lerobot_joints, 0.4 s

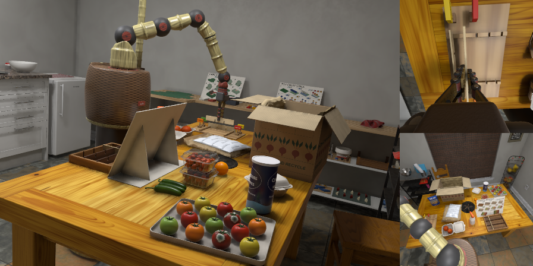R joints -51 69 -10 92 -1 28 44, 447 520 875, 1 0 -100, 14 -99 0, 4. Torso joints 409. Base. Camera 1622 -1582 1302, -52 83 -22, 83 55 11
{"j1.pos": -51.4, "j2.pos": 68.9, "j3.pos": -9.7, "j4.pos": 91.9, "j5.pos": -0.6, "j6.pos": 28.4, "j7.pos": 43.7, "grip.pos": 3, "t1.pos": 408.5, "forward.pos": 0.0, "left.pos": 0.0, "turn_left.pos": 0.0}

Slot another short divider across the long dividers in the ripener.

{"j1.pos": -47.7, "j2.pos": 57.8, "j3.pos": -8.1, "j4.pos": 102.6, "j5.pos": -0.6, "j6.pos": 27.6, "j7.pos": 39.9, "grip.pos": 0, "t1.pos": 408.5, "forward.pos": -0.1, "left.pos": 0.2, "turn_left.pos": 0.0}
